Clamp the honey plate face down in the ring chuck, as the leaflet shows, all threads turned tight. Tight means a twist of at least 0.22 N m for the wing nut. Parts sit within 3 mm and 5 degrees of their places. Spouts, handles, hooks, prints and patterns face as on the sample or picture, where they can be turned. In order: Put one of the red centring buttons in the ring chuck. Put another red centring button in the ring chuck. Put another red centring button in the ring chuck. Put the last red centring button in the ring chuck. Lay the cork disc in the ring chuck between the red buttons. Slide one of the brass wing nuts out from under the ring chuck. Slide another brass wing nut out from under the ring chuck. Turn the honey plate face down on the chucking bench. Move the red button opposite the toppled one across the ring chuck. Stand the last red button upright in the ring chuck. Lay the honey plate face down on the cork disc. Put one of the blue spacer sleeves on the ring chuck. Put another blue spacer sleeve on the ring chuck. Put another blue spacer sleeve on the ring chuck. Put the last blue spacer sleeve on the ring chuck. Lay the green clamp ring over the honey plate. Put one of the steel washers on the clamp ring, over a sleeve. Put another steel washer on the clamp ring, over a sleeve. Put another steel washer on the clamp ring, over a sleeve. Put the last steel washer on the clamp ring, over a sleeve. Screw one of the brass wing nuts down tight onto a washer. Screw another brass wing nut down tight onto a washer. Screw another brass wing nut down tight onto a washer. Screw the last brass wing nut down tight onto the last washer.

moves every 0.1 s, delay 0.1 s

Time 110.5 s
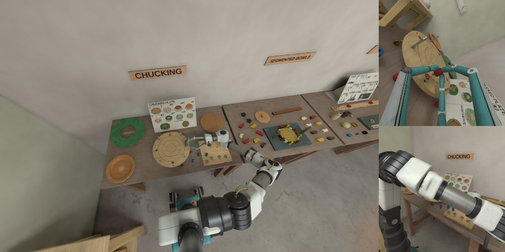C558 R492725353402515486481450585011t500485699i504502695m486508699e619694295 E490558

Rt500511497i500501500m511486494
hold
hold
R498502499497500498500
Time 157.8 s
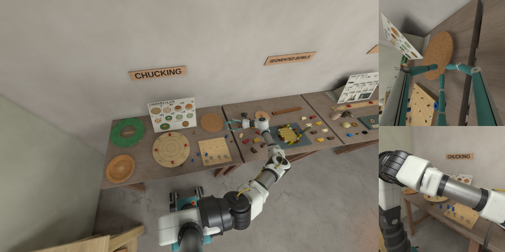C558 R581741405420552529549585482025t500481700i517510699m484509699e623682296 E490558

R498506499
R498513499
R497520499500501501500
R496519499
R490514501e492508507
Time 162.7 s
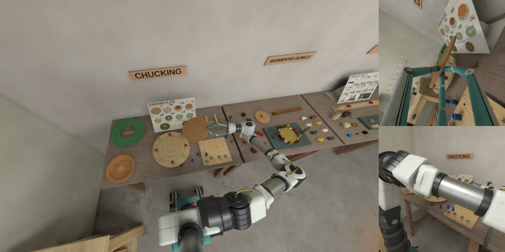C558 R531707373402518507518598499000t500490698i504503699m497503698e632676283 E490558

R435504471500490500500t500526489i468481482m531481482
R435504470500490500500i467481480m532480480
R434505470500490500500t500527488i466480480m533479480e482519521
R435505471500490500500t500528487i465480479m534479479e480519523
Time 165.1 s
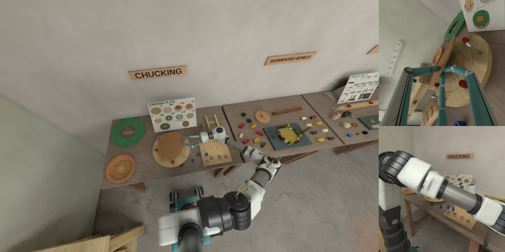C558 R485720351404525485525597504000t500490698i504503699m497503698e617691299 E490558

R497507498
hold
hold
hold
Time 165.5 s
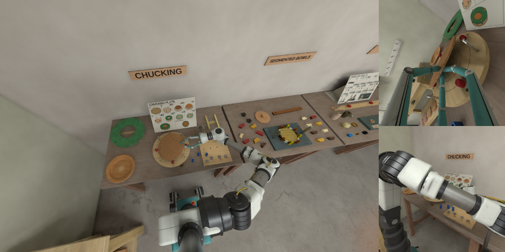C558 R484723351405526485525597505000t500490698i504503699m497503698e617693299 E490558

R500502499500500496500t500525490i469482482m530481482
R501506500501500492500t500518493i477486488m522486488
R501509500502500488500t500513496i483489492m517489492
R501510500502500486500t500510497i487492494m513491494
R501510499502500486500t500507498i490493496m510493496
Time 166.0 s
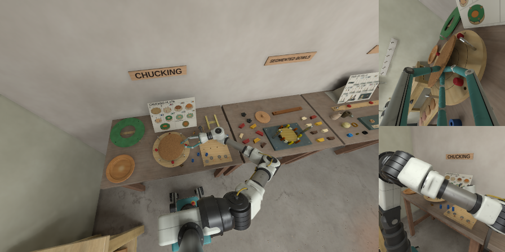C558 R485725351406532485531595505000t500490698i504503699m496503698e617691300 E490558

R501509499502500487500t500505498i493495497m507495497
R501507499502500490500t500502500i497498499m503498499
Rt500500499i500500499m500500499
Rt500499500i501500499m499500499
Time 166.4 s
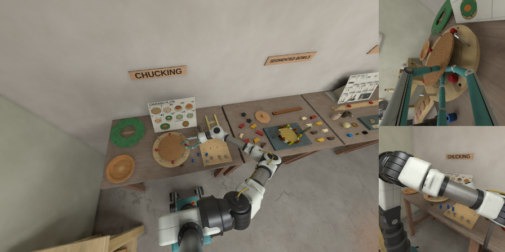C558 R486730351412545486544589507003t500489699i505504700m496504699e617686303 E490558

Rt500498500i501500499m499500499
R499499499t500498500i502500500m498500500
Rt500494500i506503500m494503500
Rt500488500i515507500m486507500
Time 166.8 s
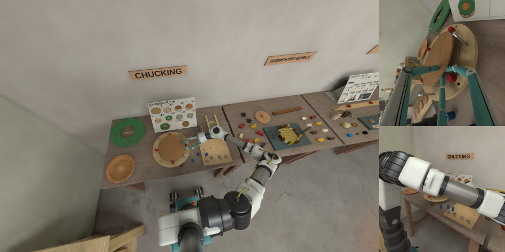C558 R486730351413547486546588508008t500486699i507505699m493505699e617685304 E490558

Rt500484501i517509500m483509500
Rt500482500i517509500m483509500
Rt500489500i511506500m488506500
Rt500496500
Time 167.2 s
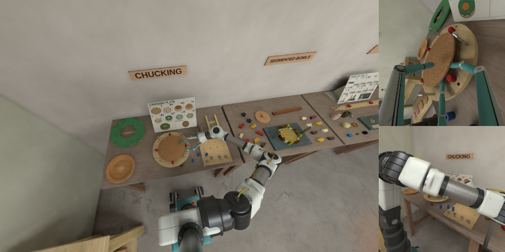C558 R486730351413547486546588508049t500467699i526515699m475516699e617685304 E490558

hold
hold
R501501500499499504500
R504503502498498507500
R508504503
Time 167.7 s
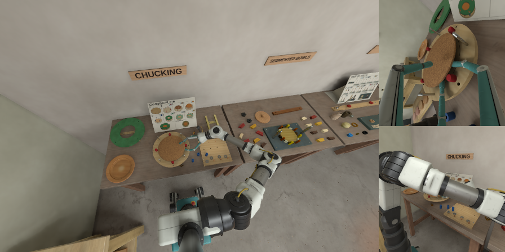C558 R486730351412546486546589508056t500465699i529517699m470518699e617686304 E490558

R511502502
R512500501500500502500e506497493
R512499500
R507499499
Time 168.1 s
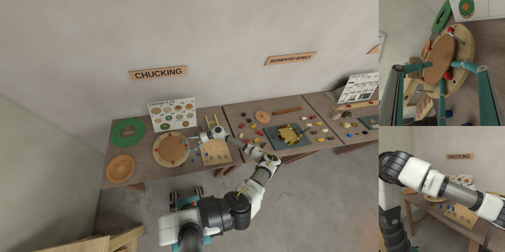C558 R489731352410541484540591507056t500465699i529517699m470518699e617688302 E490558

R501500498
R495499497
R493499496
hold
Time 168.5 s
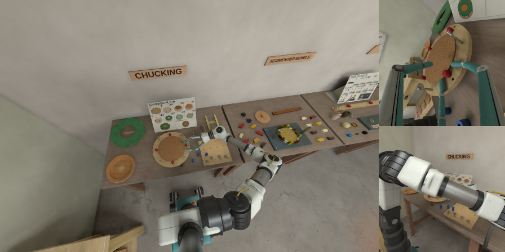C558 R490732353410540484540591507056t500465699i529517699m470518699e618687301 E490558

hold
R500498499
R502497499
hold
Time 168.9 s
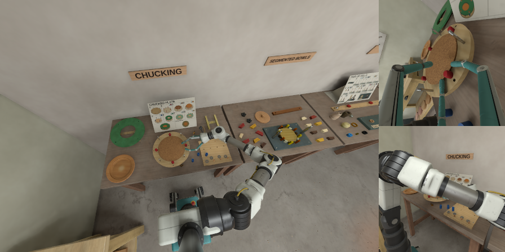C558 R489731352410540484540591507056t500465699i529517699m470518699e618688301 E490558

hold
R500498499
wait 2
R498498497503498498500
R497498494507497497500
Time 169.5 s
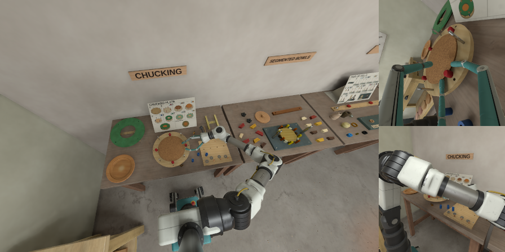C558 R490731352410541484540591507056t500465699i529517699m470518699e618687301 E490558

R496497492510496496500
R496497491511495495500
R496496490511495495500
R496497491510495495500
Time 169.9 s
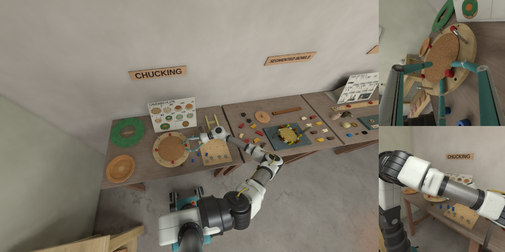C558 R489731350412545485543589516056t500465699i529517699m470518699e618686302 E490558

R496497493
R495498496
R496499499
R496499501
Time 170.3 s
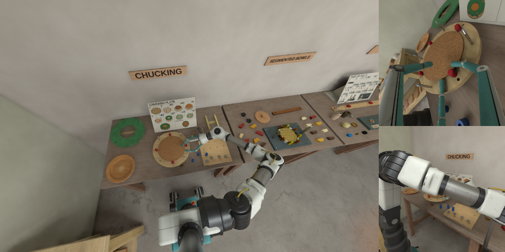C558 R488731348415550485546585525056t500465699i529517699m470518699e618684302 E490558

hold
R498499501
R498499501
hold
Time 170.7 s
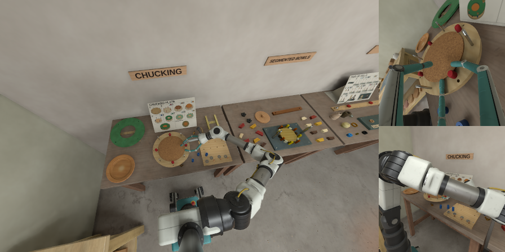C558 R488731349415550485546585525056t500465699i529517699m470518699e618684303 E490558

hold
hold
hold
R502495499501500500500
R504491498
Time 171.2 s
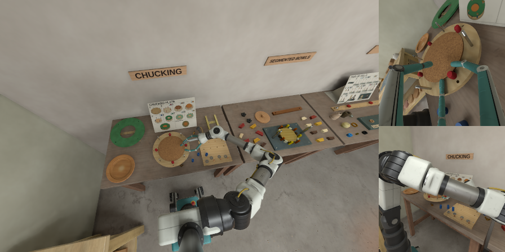C558 R488731349415550485546585525056t500465699i529517699m470518699e618684303 E490558

R504484498
R502476498t500497500i503502500m497501500
R500468499t500491500i508505500m492504500
R500461499t500486500i513507500m488507500
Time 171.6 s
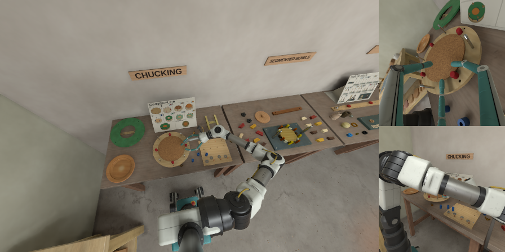C558 R489726349415550485545585526059t500464699i531518699m469518699e619683303 E490558

R499456499t500484500i514508500m486508500
R499455499
R499460498
R499469498i502501500e504486501
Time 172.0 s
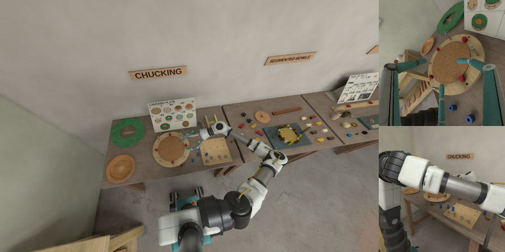C558 R489713349415550485546585526093t500447699i545526699m454526699e620678303 E490558

R499480498e503491500
hold
hold
hold
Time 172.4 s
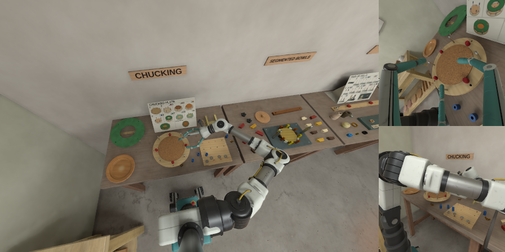C558 R489707349415550485546585526094t500446699i546527699m454527699e620675304 E490558

hold
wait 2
B494502500
B483505501
B471508502
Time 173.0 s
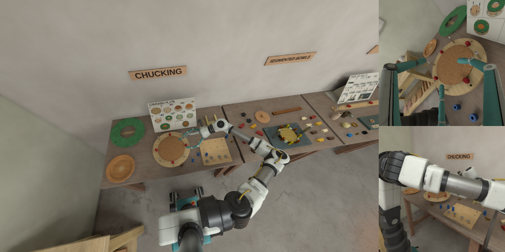C558 R489707349415550485545585526094t500446699i546527699m454527699e620675303 E490558

B460511503
B450514503
B442516504
B437517504
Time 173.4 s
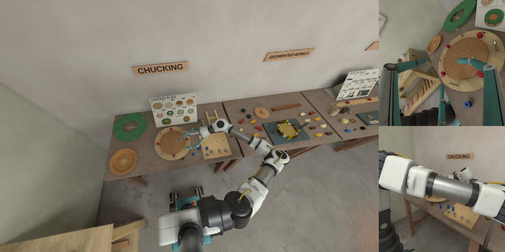C558 R488707348415550485545585526094t500446699i546527699m454527699e619674303 E490558

B434517504
B434517504
B437516504
B442516504
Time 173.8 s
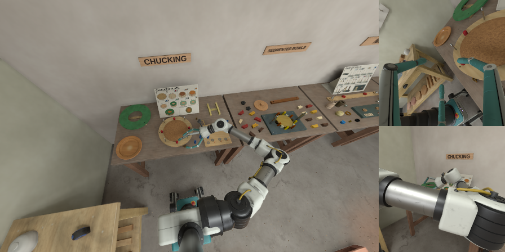C558 R489706349415550485546585526094t500446699i546527699m454527699e620675304 E490558

B449514503
B457512503
B468508502
B480505501
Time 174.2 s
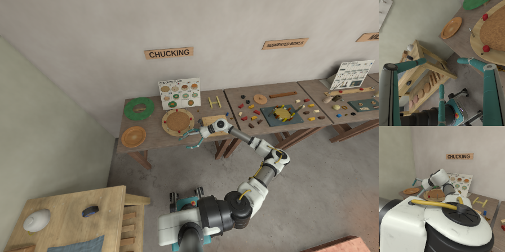C558 R489706350415550485546585526094t500446699i546527699m454527699e621675305 E490558

hold
hold
hold
hold
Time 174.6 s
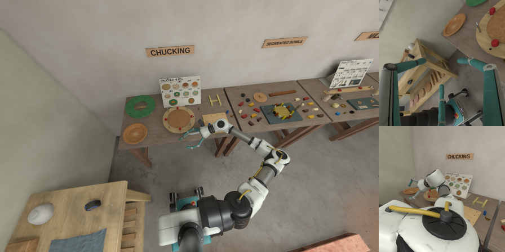C558 R490707350415550485546585526094t500446699i546527699m454527699e621675304 E490558

hold
hold
hold
hold
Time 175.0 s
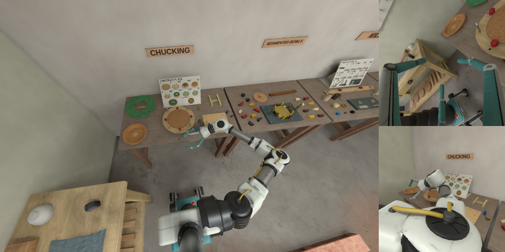C558 R489707349415550485545585526094t500446699i546527699m454527699e620675304 E490558

hold
R498495502505498495500
R498493507510497489500
R497497513517494481500
R497505517522493475500
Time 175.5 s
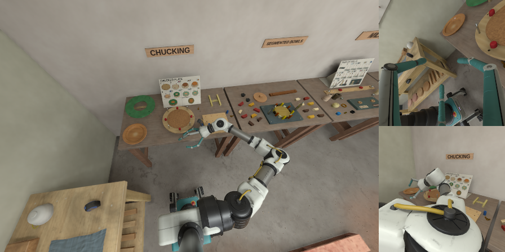C558 R489706350417554486548582530094t500446699i546527699m454527699e619673306 E490558

R496512520526491471500
R496514521528491469500
R496516521528491468500
R496516521529491468500
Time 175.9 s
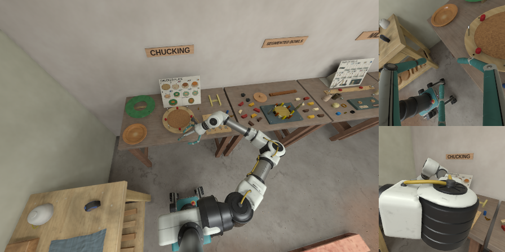C558 R489711356436577496564556553095t500446699i546527699m454527699e612666315 E490558

R496517520528491468500e462469531
R496517520529491468500
R496518520529491468500
R496519519529491468500
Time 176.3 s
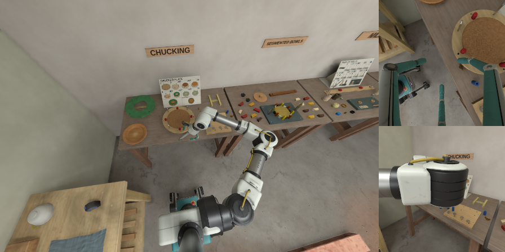C558 R490718364465592517570514570095t500446699i546527699m454527699e600657326 E490558

R496520520529491468500
R496521519529491468500
R496521519529491469500
R496523519528491469500
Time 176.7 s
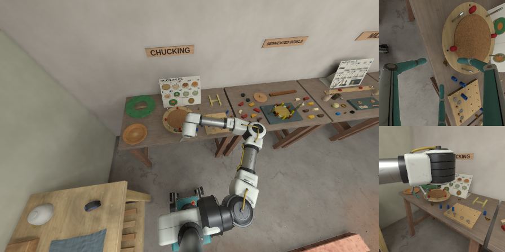C558 R492724373493590544559468574095t500446699i546527699m454527699e584650334 E490558

R497523520528491469500
R497523519528491469500
R498521517526492472500
R498517514522493477500e445503506
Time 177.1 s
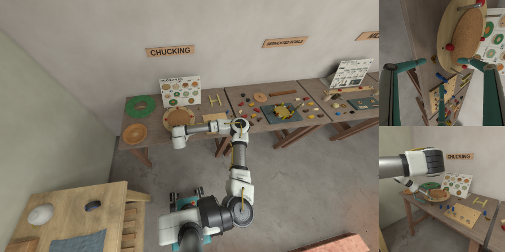C558 R493731381515571569534431563095t500446699i546527699m454527699e565649340 E490558

R499511509515495485500e463499503
hold
R500501501503499497500
hold
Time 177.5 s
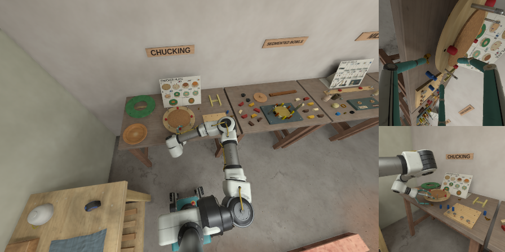C558 R493734386523552582515415550095t500446699i546527699m454527699e551649342 E490558

hold
hold
hold
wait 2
R501500508
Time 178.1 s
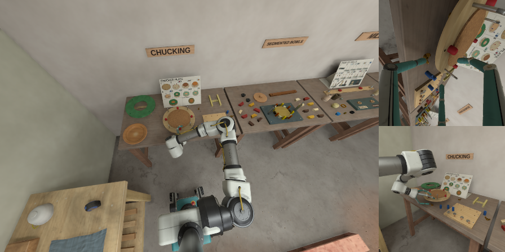C558 R494734386523551583514414549095t500446699i546527699m454527699e551649342 E490558

R502502518
R503504524
R503505523499500500500
R502507515
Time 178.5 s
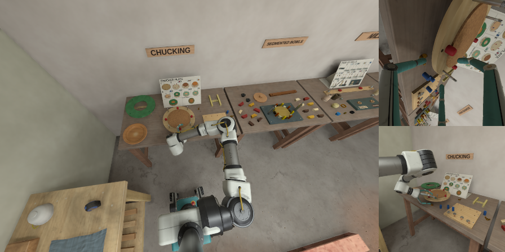C558 R494735391524551583514414549095t500446699i546527699m454527699e551649342 E490558

R501508508
R500507502500500500500
hold
hold
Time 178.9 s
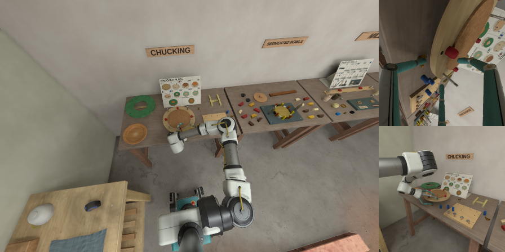C558 R495738395524552582514415550094t500447699i546527699m454527699e552651342 E490558

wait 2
Rt500498500
R503499498t500497500
R509499495
R517499492
R523499489t500496501
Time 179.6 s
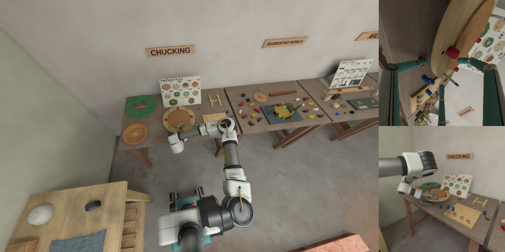C558 R496738394524552582514415550094t500448699i546527699m454527699e553651342 E490558

R527499487
R529499487
R527500487t500496500
R524500489t500495500
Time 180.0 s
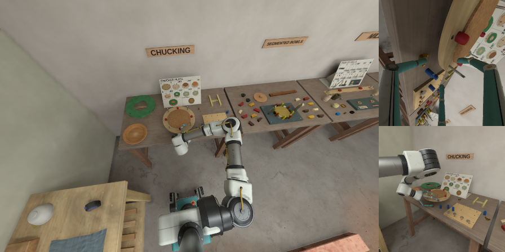C558 R503738391523552582514414550094t500447700i546527699m454527699e560649341 E490558

R517500491
R510500494
hold
Rt500494499
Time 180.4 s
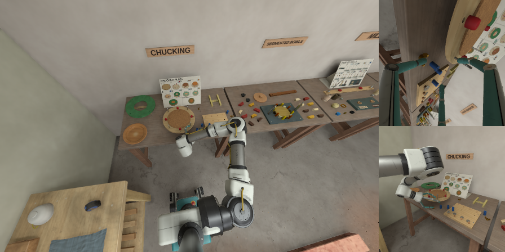C558 R510738388523552582515415550094t500448700i546527699m454527699e565648341 E490558

hold
hold
Rt500494500
R499496499
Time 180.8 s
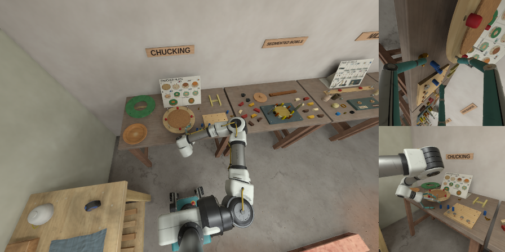C558 R510738388523552582515414550094t500447699i546527699m454527699e565648340 E490558

R499489499t500493500
R495484497t500499500i499500500m501500500
R487484494t500511500i489494500m511494500
R475488488t500525498i475486497m525486497
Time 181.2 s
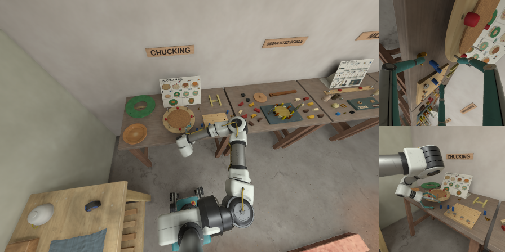C558 R510736388524552582514415550097t500442699i546527699m454527699e565647340 E490558

R462495483t500533495i463478492m538478492
R452500479t500499500i502501500m498501500e446499505
R446502478501500499500t500487502i517510503m483510503e439500504
R442503480502499499500t500480504i525515505m474515505e431496500
